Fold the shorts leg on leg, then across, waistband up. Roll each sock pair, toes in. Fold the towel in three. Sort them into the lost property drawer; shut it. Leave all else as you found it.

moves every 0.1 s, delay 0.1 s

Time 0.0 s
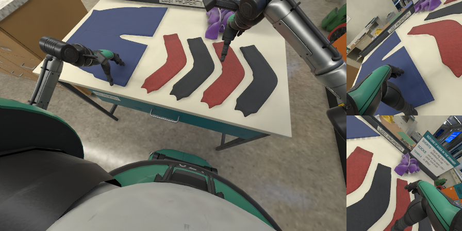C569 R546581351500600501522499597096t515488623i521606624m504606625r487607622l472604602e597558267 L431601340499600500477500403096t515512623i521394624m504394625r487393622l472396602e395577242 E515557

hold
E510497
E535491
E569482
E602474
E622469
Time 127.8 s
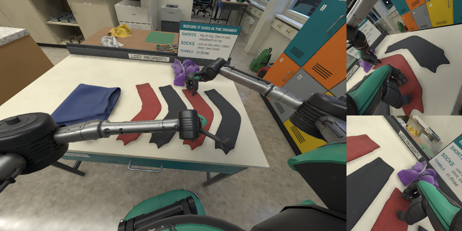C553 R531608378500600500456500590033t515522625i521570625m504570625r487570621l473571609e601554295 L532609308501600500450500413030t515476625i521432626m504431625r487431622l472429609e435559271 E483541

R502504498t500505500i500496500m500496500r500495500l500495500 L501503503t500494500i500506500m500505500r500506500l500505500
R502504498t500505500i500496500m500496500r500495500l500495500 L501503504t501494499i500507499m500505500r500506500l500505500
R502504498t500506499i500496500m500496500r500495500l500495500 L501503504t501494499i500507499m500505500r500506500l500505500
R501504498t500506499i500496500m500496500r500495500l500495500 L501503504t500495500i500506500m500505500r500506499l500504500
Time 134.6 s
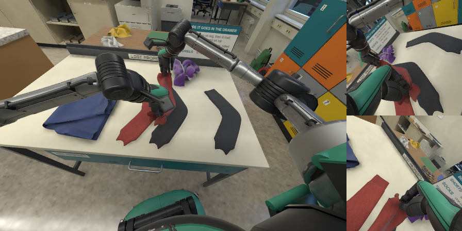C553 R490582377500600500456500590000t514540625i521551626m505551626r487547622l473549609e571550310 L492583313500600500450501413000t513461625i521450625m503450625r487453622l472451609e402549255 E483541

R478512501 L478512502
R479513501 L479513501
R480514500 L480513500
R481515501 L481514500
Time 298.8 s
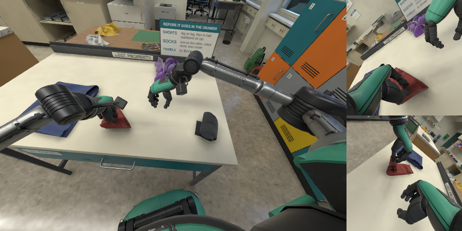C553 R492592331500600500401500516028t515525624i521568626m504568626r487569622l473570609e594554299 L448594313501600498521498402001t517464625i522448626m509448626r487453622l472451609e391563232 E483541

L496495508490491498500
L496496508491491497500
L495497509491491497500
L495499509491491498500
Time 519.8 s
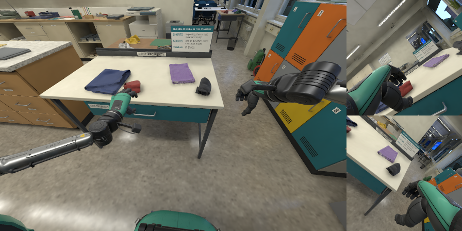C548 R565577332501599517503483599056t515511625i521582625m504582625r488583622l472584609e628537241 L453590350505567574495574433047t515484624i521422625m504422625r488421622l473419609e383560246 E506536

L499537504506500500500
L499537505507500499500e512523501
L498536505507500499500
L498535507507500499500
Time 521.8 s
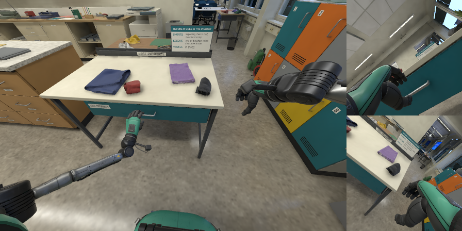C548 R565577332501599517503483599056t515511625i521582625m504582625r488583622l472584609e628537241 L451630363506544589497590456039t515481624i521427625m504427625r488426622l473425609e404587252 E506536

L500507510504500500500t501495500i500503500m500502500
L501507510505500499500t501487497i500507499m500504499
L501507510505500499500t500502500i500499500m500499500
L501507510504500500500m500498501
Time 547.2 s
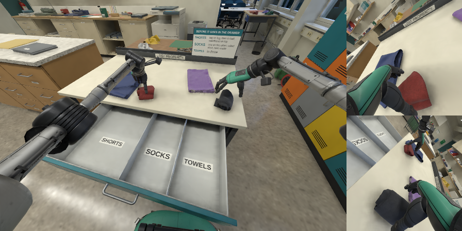C548 R570593375507598519406500534096t515488623i521606624m504606625r488607622l472605602e599545277 L454598397500600500534500406096t515512623i521394624m504394625r487393622l471396602e435557293 E506536

R499506500 L500505500
R500508500 L500506500
R500511500 L500507500
R500512500 L500508499
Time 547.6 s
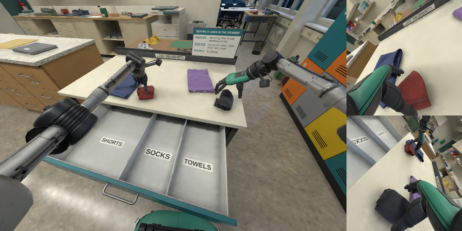C548 R570596375507598519406500534096t515488623i521606624m504606625r488607622l472605602e598547277 L454600397500600500534500406096t515512623i521394624m504394625r487393622l471396602e435558293 E506536

R499512500 L500509499
R500513499 L500509500
R500513499 L500509500
R500512500 L500509500500500501500
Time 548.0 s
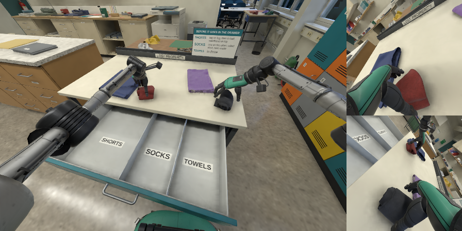C548 R570602375507598519406500534096t515488623i521606624m504606625r488607622l472605602e597549277 L454604397500600500534500406096t515512623i521394624m504394625r487393622l471396602e436559293 E506536

R500512500501500500500 L500509500
R500513500 L501509500
R500512500 L500508500
R500509500 L500507500
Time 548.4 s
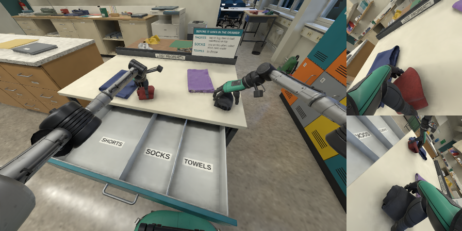C548 R570607375507598520406500534096t515488623i521606624m504606625r488607622l472605602e596552277 L454608397499600500534500406096t515512623i521394624m504394625r487393622l471396602e437560293 E506536

R500507500 L499505499
R500505500 L500503499
L500501500
hold
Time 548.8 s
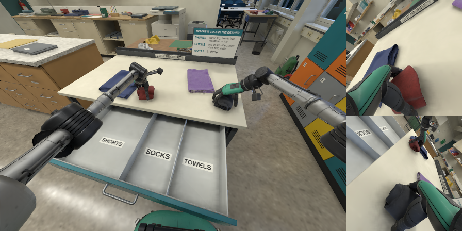C548 R570610375507598520406500534096t515488623i521606624m504606625r488607622l472605602e596553278 L454610397499600500534500406096t515512623i521394624m504394625r487393622l471396602e437561292 E506536

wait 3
R500500500 L500500500
R500501500 L500501500
hold
R500501500 L500501499
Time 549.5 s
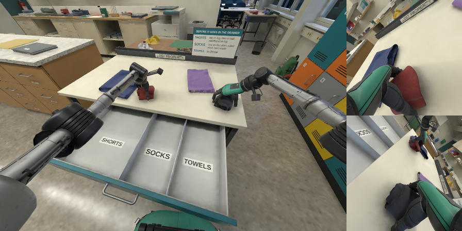C548 R570610375507598520406500534096t515488623i521606624m504606625r488607622l472605602e595553278 L454611398499600500534500406096t515512623i521394624m504394625r487393622l471396602e437561292 E506536

R500501500 L500501499
hold
R500501500 L499501500
L500501500
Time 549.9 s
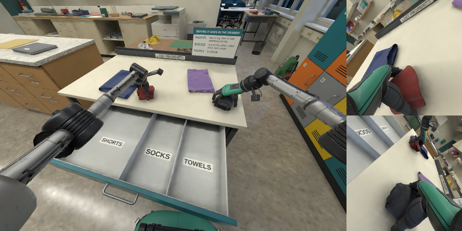C548 R570611375507598520406500534096t515488623i521606624m504606625r488607622l472605602e595553278 L454611397499600500534500406096t515512623i521394624m504394625r487393622l471396602e437561292 E506536

hold
hold
hold
Rt500505501i500499500m500499500r500499500l500499500 Lt500495501i500501500m500501500r500501500l500501501
Rt500512501i500494501m500493500r500493500l500495503 Lt500489501i500506501m500506500r500507500l501505503
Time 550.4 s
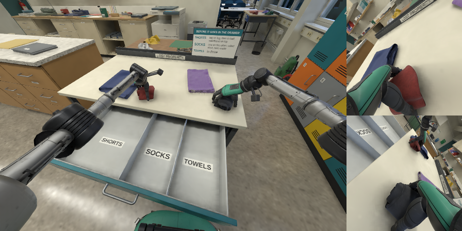C548 R570611375507598520406500534096t515488623i521606624m504606625r488607622l472604602e595553278 L454611397499600500534500406096t515512623i521394624m504394625r487393622l471396602e437561292 E506536

Rt500516501i500489501m500488500r500488500l500492504 L500500500t500484501i500511501m500512500r500512500l501509505
Rt500514500i500491500m500488500r500488500 L500501500t500486501i500514501m500512500r500511500
Rt500513500i500492499m500488500r500488500l500493503 Lt500487500i500512500m500512500r500511500l500506503
Rt500514500i500490499m500488500r500488500l500493503 Lt500487500i500511500m500512500r500511500l500509503
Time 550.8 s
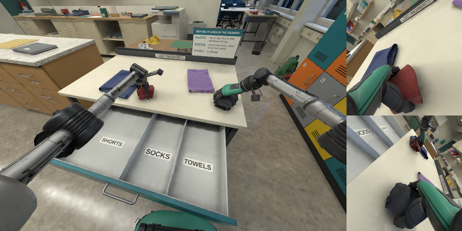C548 R570611375507598520406499534071t515507624i521594625m504591625r488592622l472595607e595553278 L454611398499600500534500406070t515494625i521410626m504408625r487408622l472405607e438561293 E506536

Rt500514500i500488500m500488500r500488500l500489503 L500502499t500488500i500511500m500512500r500511500l500511502
Rt500512500i500486500m500488500r500488500l501486501 Lt500488500i500512500m500512500r500511500l500511501
Rt500510500i500486500m500488500r500488500l500488500 L499502500t501490500i500512500m500512500r500512500l500511500
Rt500508500i500487500m500488500r500488500l500490500 L499501501t501491500i500507500m500511500r500512500l500512500
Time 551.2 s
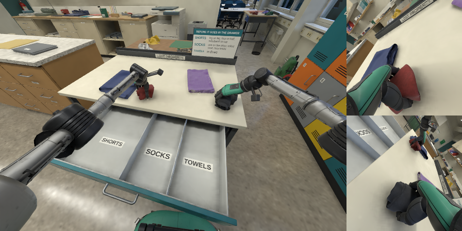C548 R570611375507598520406499534041t515522624i521581625m504576625r488576622l473579609e595553278 L454611398500600500534500406044t515483625i521424626m504423625r487422622l472420609e437561293 E506536

Rt500503500i500488500m500490500r500493500l500489500 Lt500498500i500506500m500505500r500506500l500505500
Rt500502500i500489500m500494500r500495500l500495500 Lt500496500m500504500r500504500l500504500
Rt500503500i501495500m500496500r500497500l500495500 L500502500t500496500
Ri501495500 Lt501489498i500506499m500504499r500506500l500507500
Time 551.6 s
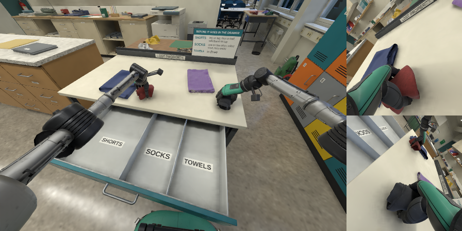C548 R570610375507598520406499534029t515525625i521570625m504567626r488567622l472570609e595553278 L454611398500600500534500406035t515480625i521430626m504430625r487430622l472427609e438561293 E506536

R501501500t500503499i500498499m500498499r500496500l500495500 Lt502475493i499514497m500507498r500507500l500507500
Rt502517495i500490498m500494498r500495500l500494500 L500501500t503472492i499515496m501508498l500506500
Rt503528490i499484496m501491497r500495500 Lt501486496i500509498r500504499l500505500
R500501499t503526490i500485496m501492497 L500500500t500497500i500505499m500503500r500504499l500504500
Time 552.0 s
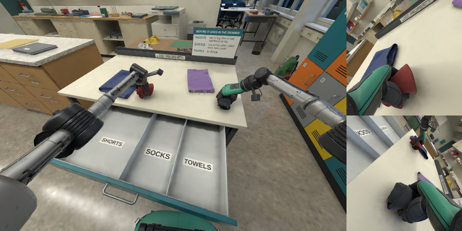C548 R570610375507598520406500534017t516532623i521566625m504564625r488563622l472564609e595553278 L454611397500600500534500406012t516464622i520437624m504436624r487436622l472434609e437561292 E506536

Rt501518494i500489497r500498500 L500501500t500500501i500504499r500504500l500504500
Rt501512496i500492498m500495499r500498500l500499500 L500501500t500501501i500503500
Rt500507498i500494499m500496500l500498500 Lt500501500i500502500m500501500r500503500l501503500
Rt500504499i500496500m500497500r500498500l500498500 Lt500501500
Rt500502500i500497500r500498500l500498500 Lt500501500r500502500
